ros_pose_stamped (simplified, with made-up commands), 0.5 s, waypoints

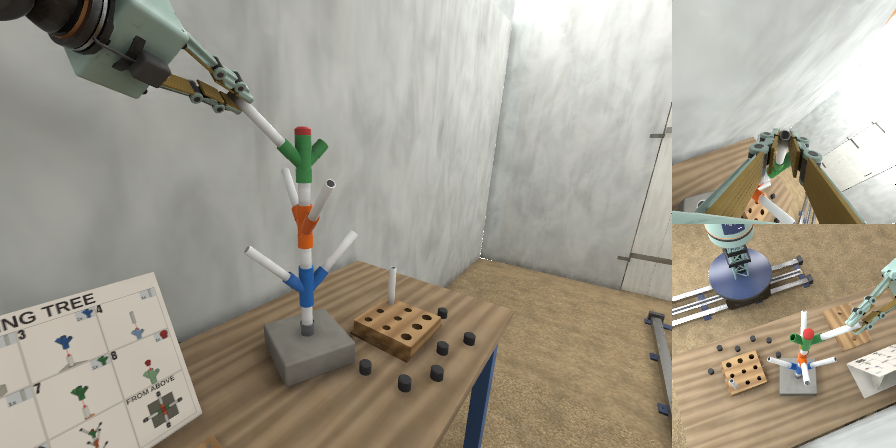R 1057 157 607, 30 -92 -25, -69 -39 61, 20. Camera 511 494 534, 63 -73 -27, -75 -66 1
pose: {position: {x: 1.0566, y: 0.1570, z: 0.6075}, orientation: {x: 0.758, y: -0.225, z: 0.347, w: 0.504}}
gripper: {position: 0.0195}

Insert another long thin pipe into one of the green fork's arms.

pose: {position: {x: 1.0514, y: 0.1457, z: 0.5942}, orientation: {x: 0.760, y: -0.226, z: 0.345, w: 0.503}}
gripper: {position: 0.0000}
